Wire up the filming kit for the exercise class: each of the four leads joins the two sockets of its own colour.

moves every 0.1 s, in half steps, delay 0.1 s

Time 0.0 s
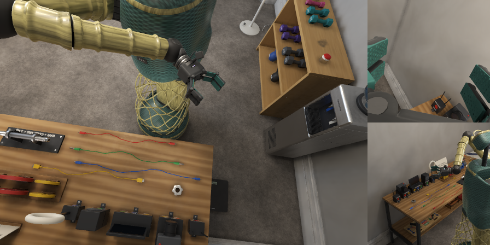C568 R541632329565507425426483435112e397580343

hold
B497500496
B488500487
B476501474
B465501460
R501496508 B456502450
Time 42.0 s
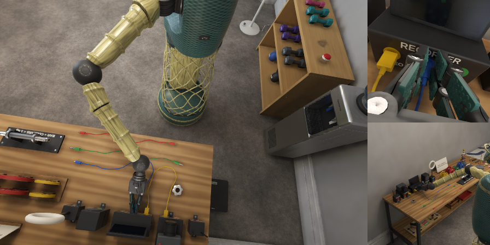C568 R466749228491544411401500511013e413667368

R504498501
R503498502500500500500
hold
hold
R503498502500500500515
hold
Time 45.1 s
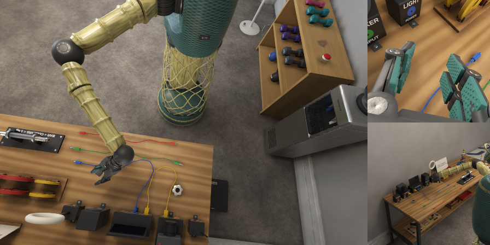C568 R417734267434569470460501591050e397653379

R440504530498534513500
R440506530496534515500
R443508530495532516500
R446510530497532518500
R447514528499532519500
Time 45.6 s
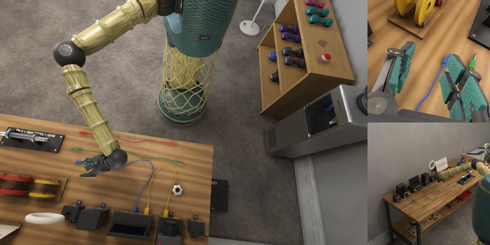C568 R401737275419559491490500599050e398655378

R448516526500530520500
R451520526502530521500
R455524524501528518500
R463530517502522514500
R472528511502514511500
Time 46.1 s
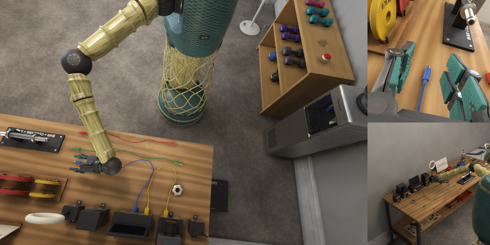C568 R387743281412544514516500599050e405662374

R488518506
hold
hold
hold
hold
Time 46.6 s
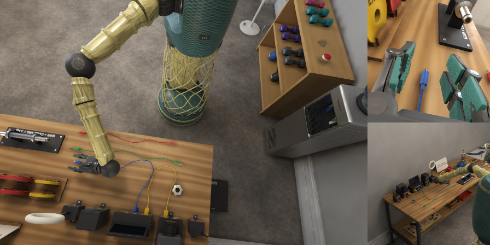C568 R386745282411542517518500598050e406663373

R494516505500500500475
R487532510
R487540510
R494538505
R500530503
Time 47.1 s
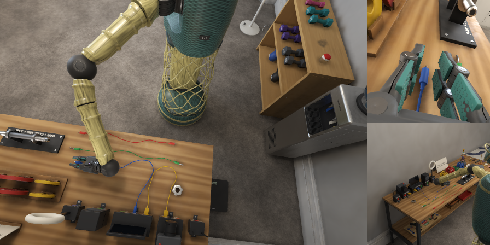C568 R383754284411542517518500598025e407667373

R500520503
R500510503
R502504501
R502502501
R502502501500500500482
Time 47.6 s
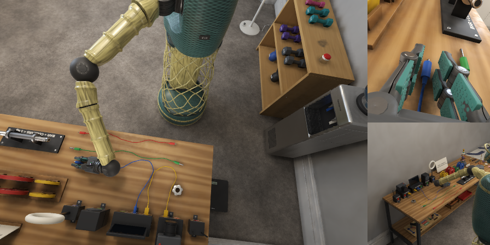C568 R383757284411542517518500598025e408669372

hold
hold
hold
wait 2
R500482497500498497500
R501464496498496496500
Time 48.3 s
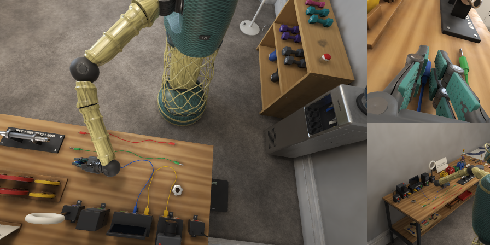C568 R383757284411542517518500598013e407668373

R502460494497486490500
R506468492499476484500
R506472492499472482500
R507478490500470480500
R507482488501468481500
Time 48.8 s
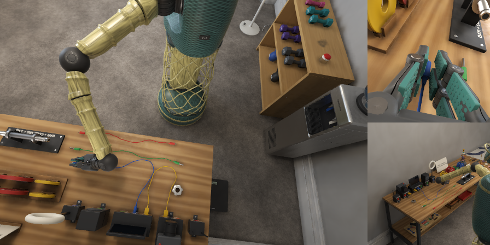C568 R384748282415553500500500600013e396659382

R507482488501468481500
R509482484502468484500
R510484483504468485500
R511486481504466488500
R511488481503466490500
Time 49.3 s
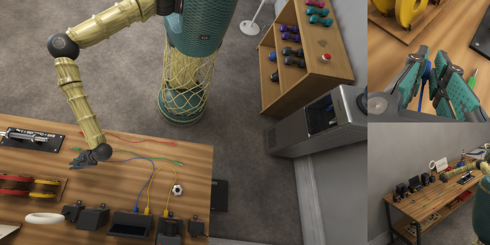C568 R386744277428566477470500595013e387653391

R511490481503466492500e477494531
R514492478503464492500
R512494477501464496500
R514496478500464500500
R514500478499464502500
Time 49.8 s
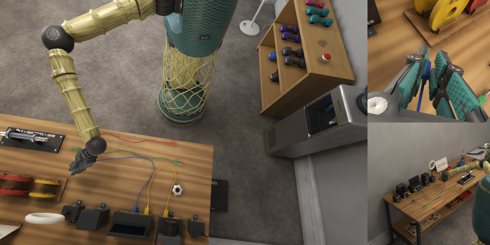C568 R390742271443570457440500580013e382651397

R514502478495464504500
R512502477494466505500
R509504477491466506500
R510506480488466506500
R509508482487466508500
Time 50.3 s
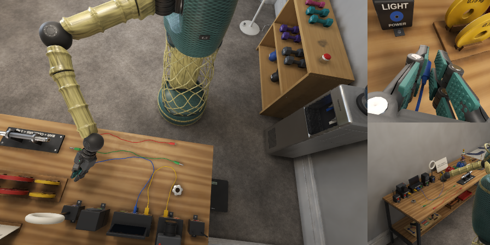C568 R393743265458565437417500556013e379651401

R510508480486466509500
R509510482484468508500
R506510482481470506500
R504508481479470505500
R503510480480470503500
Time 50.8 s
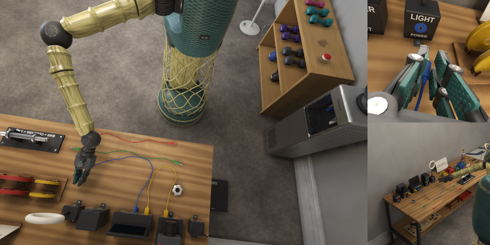C568 R395746259475552418404500529013e378655405

R502512477482470504500
R501512471488480503500
R499508467494492501500
R499504477
hold
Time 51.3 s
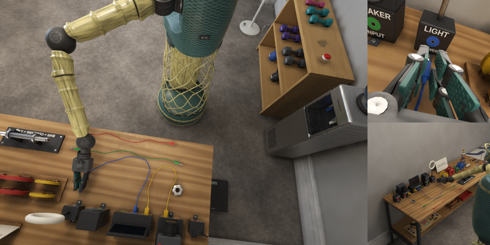C568 R395749251490543410401500511013e380662404

hold
hold
hold
hold
R497498490
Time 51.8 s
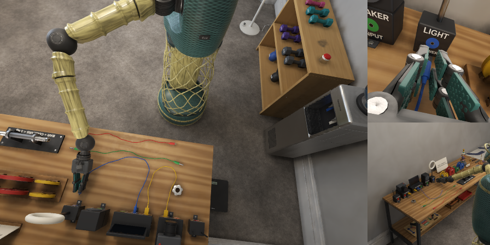C568 R395749251490543410401500512013e380662404

R495496479
R495498469503502500500
R497498468
R497498470504500501500
R495498476
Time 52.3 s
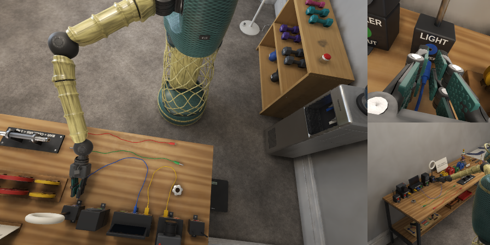C568 R393749244489544411401500512013e384662397

R499496482
R501498486
R500498490
R500498493
R502498491
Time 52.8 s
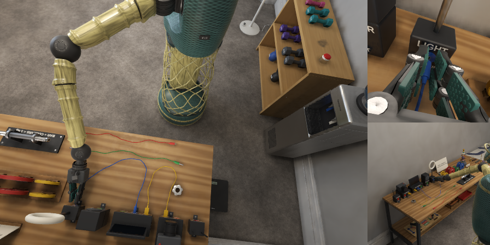C568 R392749240489545411401500512013e386662394

R502498491
R501496486
R499496482
R500498480
R499498477
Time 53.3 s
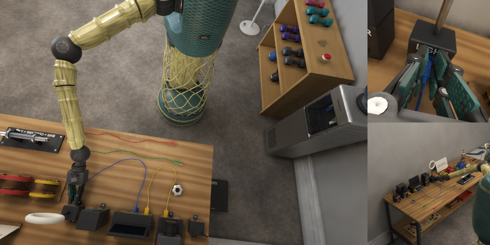C568 R392749238490546412401500512013e388661391

R498498476497502500500
R499498474
R497498473
R498498476
R500498487
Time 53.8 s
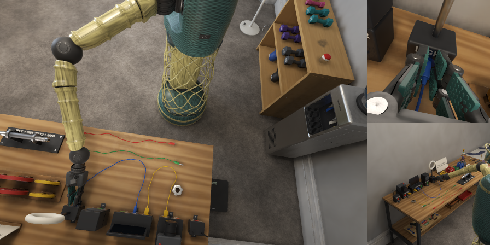C568 R392749237489547413401500512013e389661390

R502498497
R502498501
hold
hold
hold
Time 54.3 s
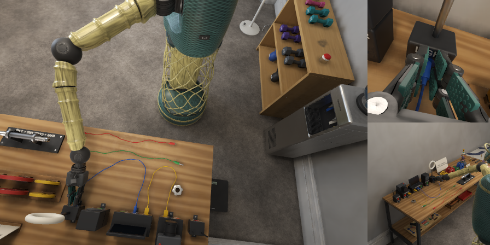C568 R392749237489545412401500512013e388662391

R503498502500500500500
hold
hold
R503498502500500500515
hold
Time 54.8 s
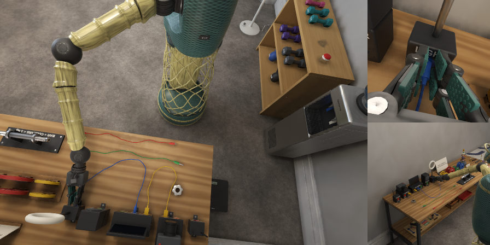C568 R392749237489545412401500513013e388662391

hold
hold
hold
hold
R503484517
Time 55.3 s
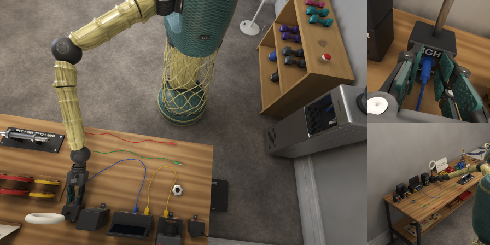C568 R392749237489545412401500513028e388662391

R504468535501502498500
R502458544508512499500e473456527
R503460542514524498500e484442511
R503470540518528496500e494442498
R500474537521530495503e498452496
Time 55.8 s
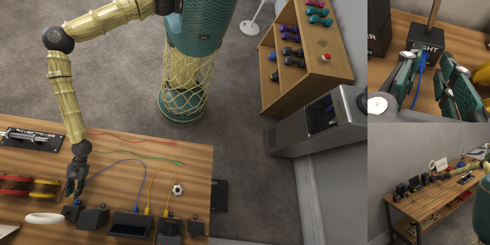C568 R393740248478553418404501527028e383650396

R499478542520532493500e497466500
R498480543519534491506
R492484544518534493500
R494488545515534494503
R495490546512534494500
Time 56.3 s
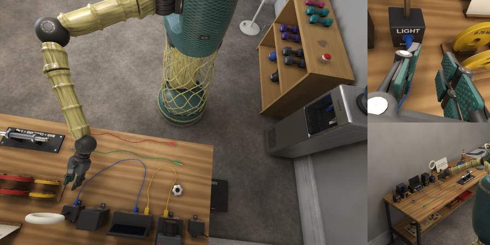C568 R391736260460567438416501555038e382643397

R494488548509536494504
R493490550506538495500
R492496551505538496504
R492500551503536500500
R492500551500538503503
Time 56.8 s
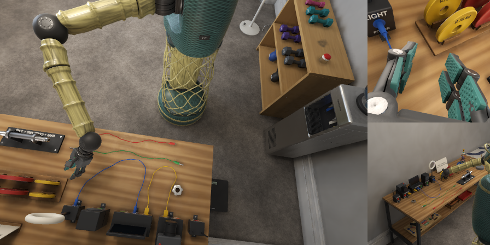C568 R389734273445571457439500579046e381641399

R492500551498538506500
R493502550497536508500
R492506548496536509500
R492508548495536514500
R491510546495534516500
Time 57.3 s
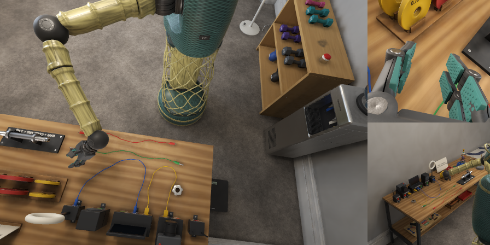C568 R386735287428565476468500595049e382642397

R491510543497534518500
R490514540497534520500
R491518538497532520500
R489522534499532522500e525528469
R486524529500530520500
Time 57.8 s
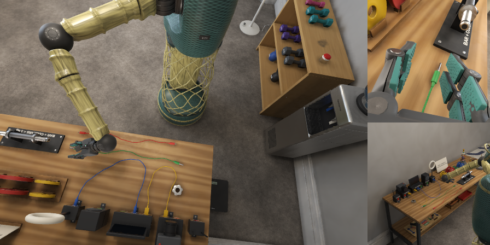C568 R383740298414551498498500600049e387647390

R487532525501524518500
R488532516500518513500
R494520508
R498506503500502503500
hold
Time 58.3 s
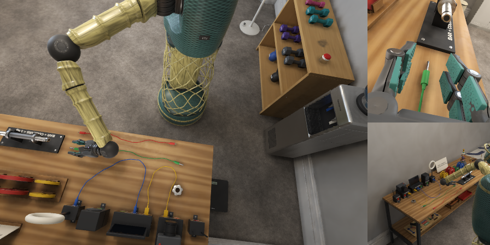C568 R380746302410542510512500599049e392652385

hold
R495514504500500500476
R487530510
R487538510
R492538507
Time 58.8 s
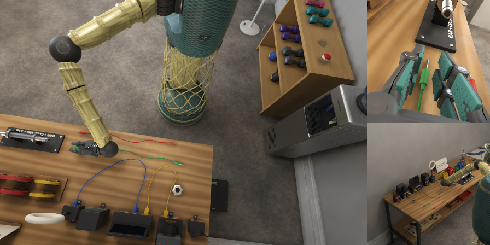C568 R378752303410542511512500599025e392655385

R499530502
R502518501
R503510502
R502506501
hold
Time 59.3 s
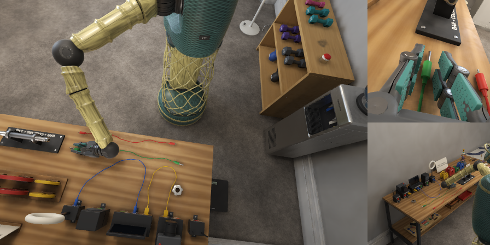C568 R378757303410542511512500599025e394657383

hold
R500502500498500499482
hold
hold
R501502498500500500500
